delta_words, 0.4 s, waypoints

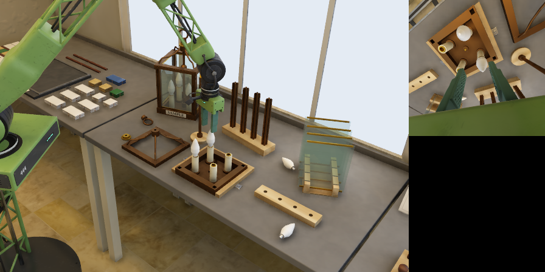R 32 857 1375, 0 100 -1, -56 1 83, 48. Base. Camera 1029, 1 54 84, 100 -2 0

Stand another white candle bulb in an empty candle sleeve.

R left 25 up 17 near 82 tipnear 2 ccw 29 tipleft 9 B500500500
